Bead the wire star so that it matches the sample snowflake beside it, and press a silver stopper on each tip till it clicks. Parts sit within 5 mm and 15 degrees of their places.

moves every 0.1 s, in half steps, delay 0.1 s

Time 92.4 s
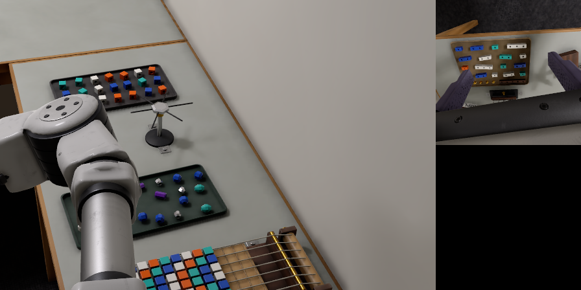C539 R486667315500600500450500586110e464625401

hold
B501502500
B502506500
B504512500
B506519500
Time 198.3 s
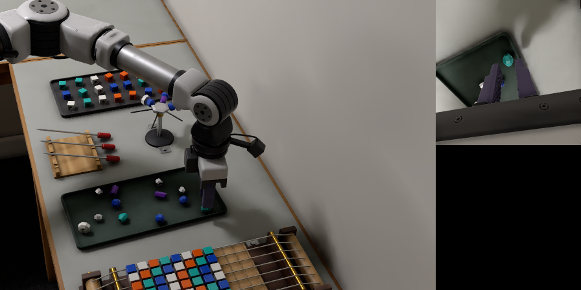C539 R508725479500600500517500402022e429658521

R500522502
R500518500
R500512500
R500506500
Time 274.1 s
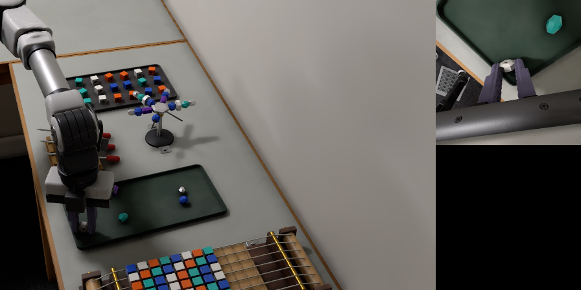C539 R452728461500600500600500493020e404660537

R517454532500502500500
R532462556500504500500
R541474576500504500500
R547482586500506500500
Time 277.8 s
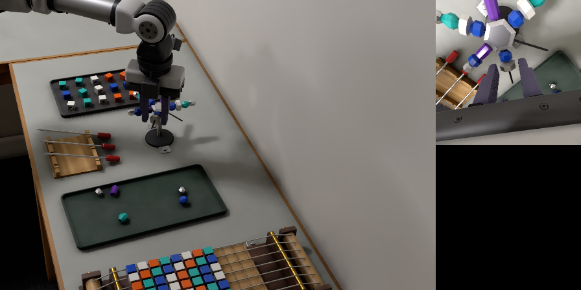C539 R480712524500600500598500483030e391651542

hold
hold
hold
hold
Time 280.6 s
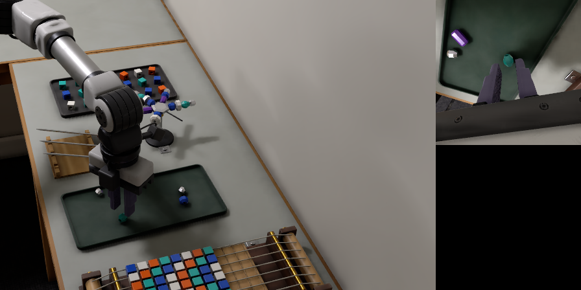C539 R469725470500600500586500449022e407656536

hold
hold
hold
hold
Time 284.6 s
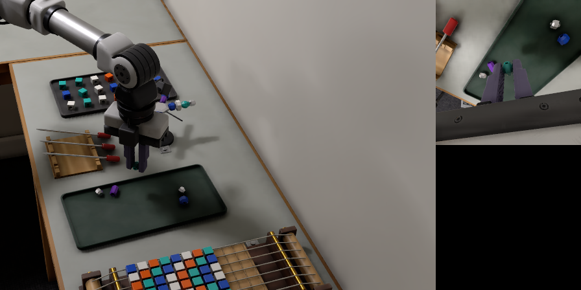C539 R474715494499600500596501471015e398652540

R518488582502482500500
R513492569500492500500
R508496549
R505498530
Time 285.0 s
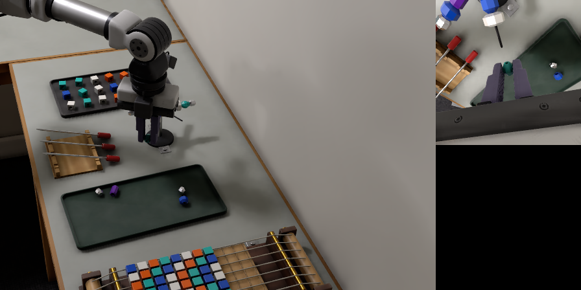C539 R478713510499600500598501482015e394651541

R502500514
hold
hold
hold
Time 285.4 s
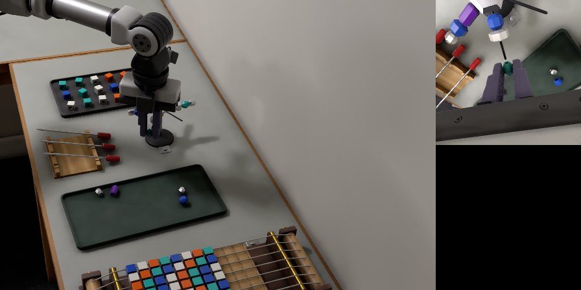C539 R478713513499600500598501482015e393651541

hold
hold
R500500498
hold
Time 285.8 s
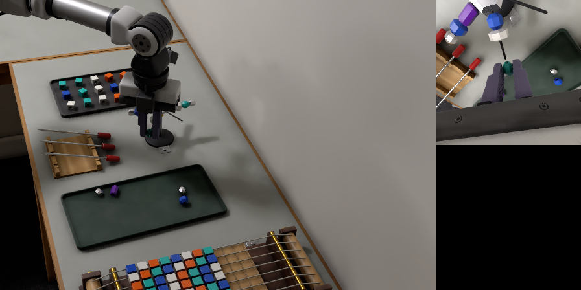C539 R478713513499600500598501482015e393651541

R500500498
hold
hold
hold
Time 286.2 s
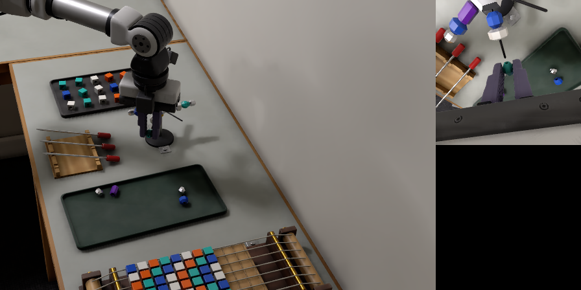C539 R478713513499600500598501482015e393651541

hold
hold
hold
hold
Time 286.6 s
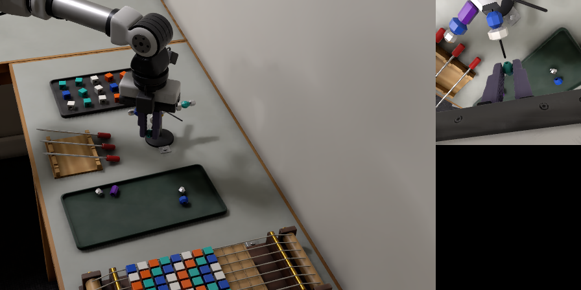C539 R478713513499600500598501482015e393651541

hold
hold
hold
hold
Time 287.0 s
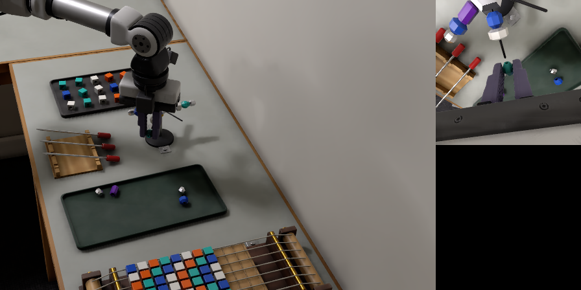C539 R478713513499600500598501482015e393651541

hold
hold
hold
hold
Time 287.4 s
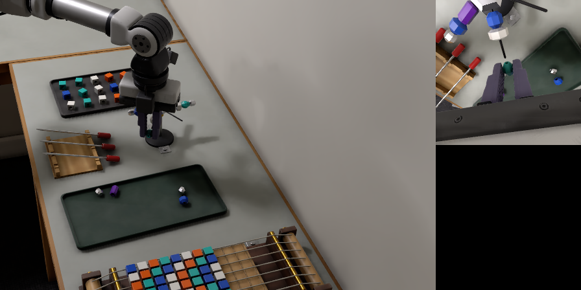C539 R478713513499600500598501482015e393651541

hold
hold
R501500504500498498500
R502500510
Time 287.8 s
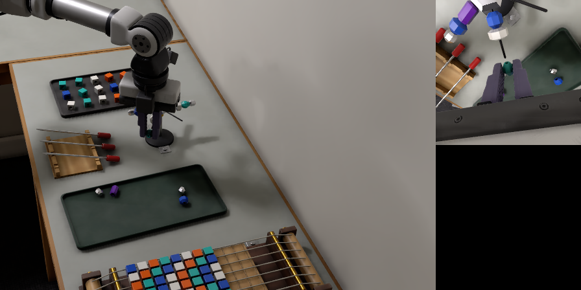C539 R478713513499600500598501482015e393651541

R502500512500498498500
R502500514
R503500518
R504500522
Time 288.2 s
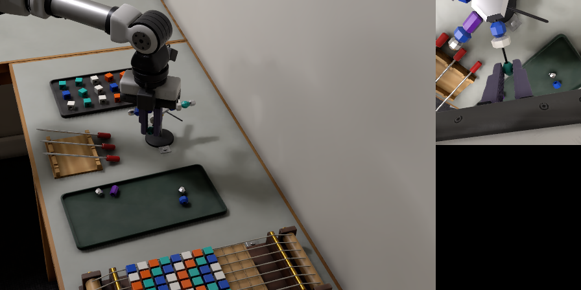C539 R479713515501600500599499483015e392651542

R504500526
R504500524500500500510
R503500516500500500504
hold
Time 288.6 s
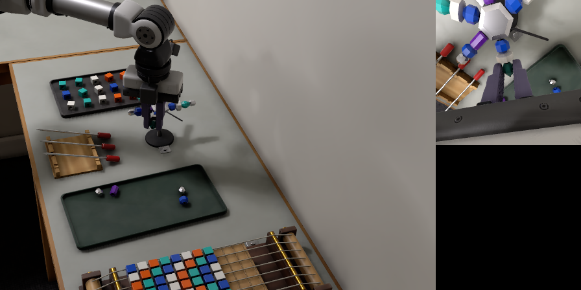C539 R480713521501600500599499483015e392651542

hold
R500500500
hold
hold
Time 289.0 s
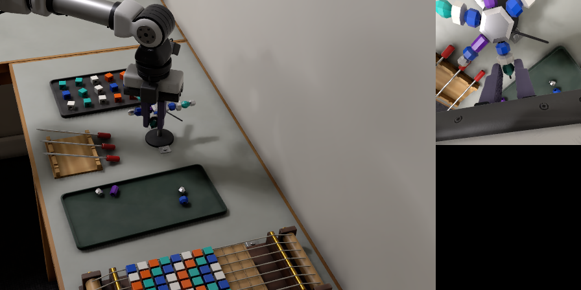C539 R480713521501600500599499483019e392651542

hold
hold
hold
R499488496
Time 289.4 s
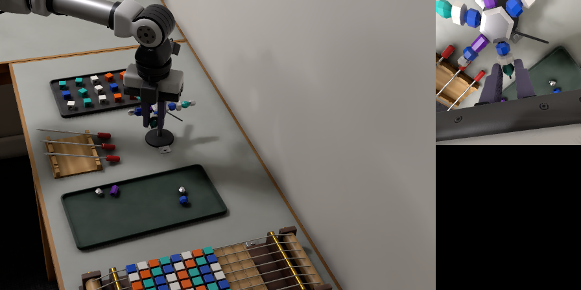C539 R480713521501600500599499483019e392651542

R498474488500498502500
R504466477500494502500
R513466467500486500500
R528484451500468500500
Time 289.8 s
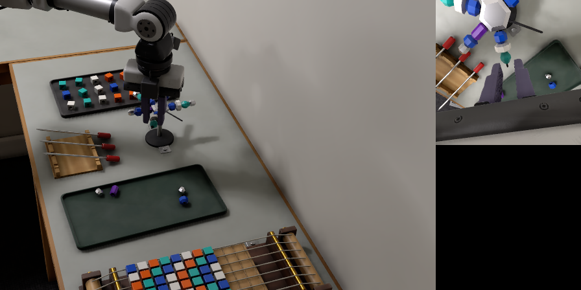C539 R480707517500600500599500487019e393648541

R541506439500452500500
R544522436500442500500
R541534441500438500500e555520479
R536544445500436500500
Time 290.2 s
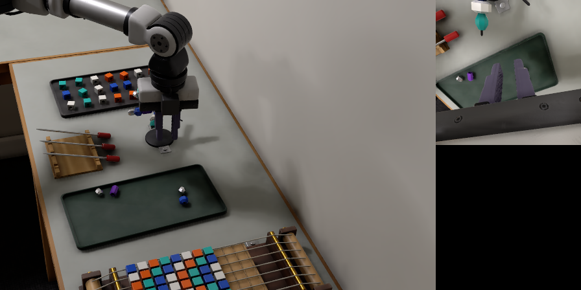C539 R489710503500600501596500529019e406649536

R532550450498436500500
R529552457500444500500
R526550461500454500500
R516538475500468500500
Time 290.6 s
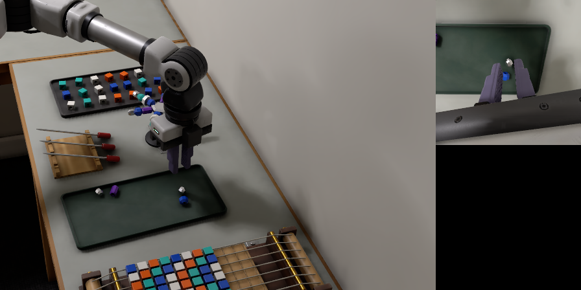C539 R495720494499600500578500563019e413653533

R510524486500482498500
R503512493500492498500
hold
hold
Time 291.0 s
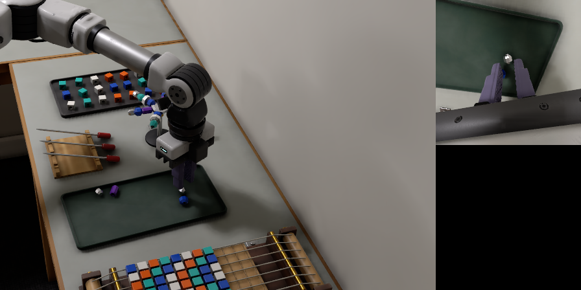C539 R497725491500600500569500572019e416656531

hold
hold
hold
R500498502
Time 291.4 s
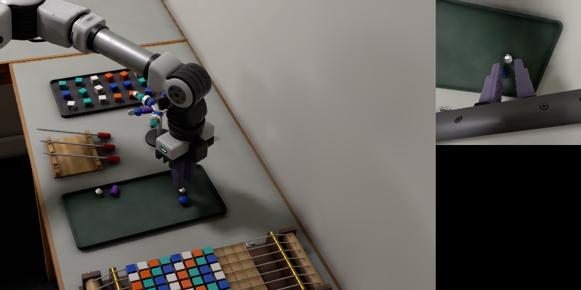C539 R497725491500600500569500572019e416656531

hold
hold
hold
hold
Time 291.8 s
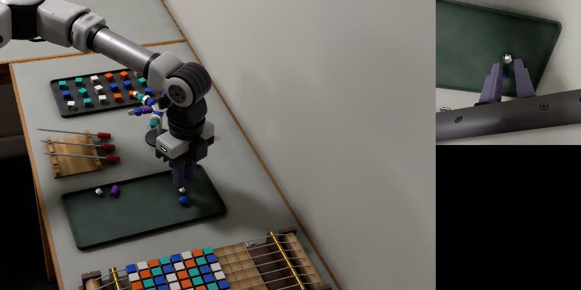C539 R497724491500600500569500572019e416656531

hold
hold
hold
hold
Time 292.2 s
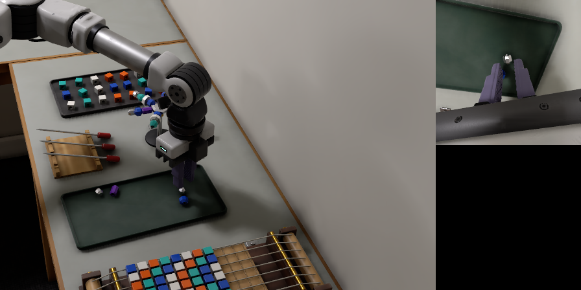C539 R497724491500600500569500572019e416656531

hold
hold
hold
hold
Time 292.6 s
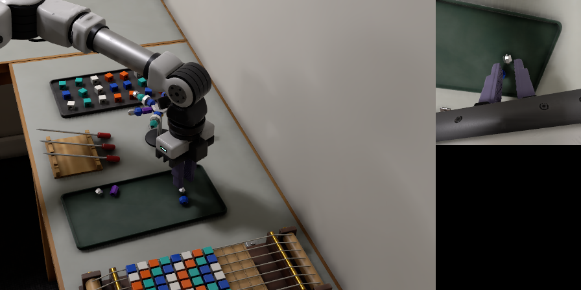C539 R497724491500600500570500572019e416656531

hold
R500514500500498500500
R500526498
R500528498
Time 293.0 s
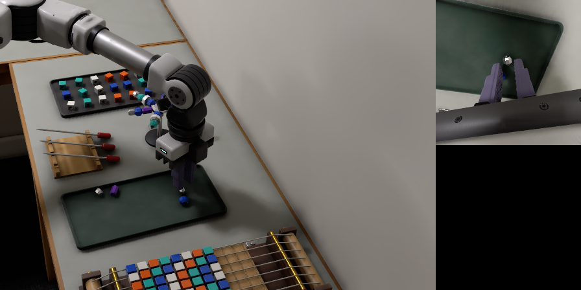C539 R497727491500600500569500573019e416656531

R500524498
R500518500
R500510500
hold
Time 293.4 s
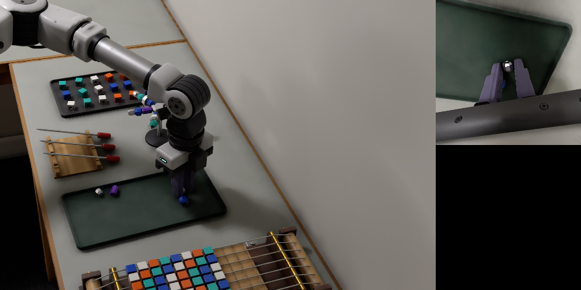C539 R497731491500600500569500573019e417659530

R500500500
R500500500500500500481
hold
hold
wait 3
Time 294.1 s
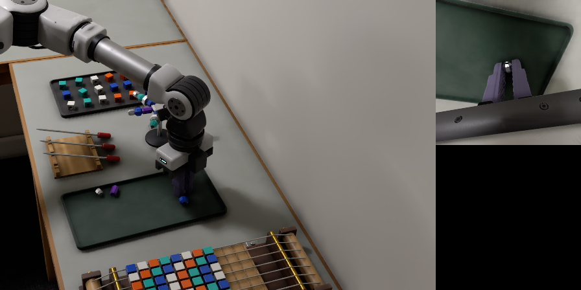C539 R497731491500600500569500573013e417659530

hold
hold
R500484500
R498466502
R489448510500510500500
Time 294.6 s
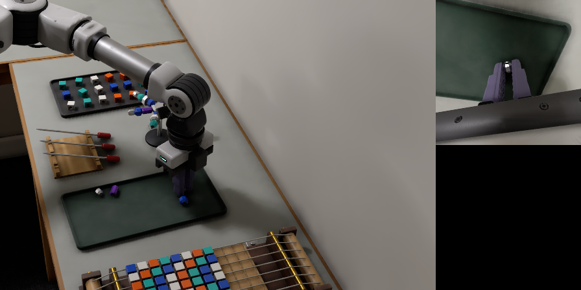C539 R497728491500600500569500572012e416657531

R478442516500524500500
R467454524500542500500
R460472529500560502500
R459482531500568500500
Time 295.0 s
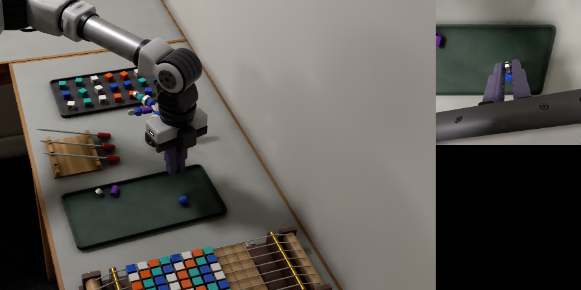C539 R491719495500600500584500554012e411653534

R460484529500568500500
R458484529500568500500e453500520
R459484533500566502500
R465486544500552502500
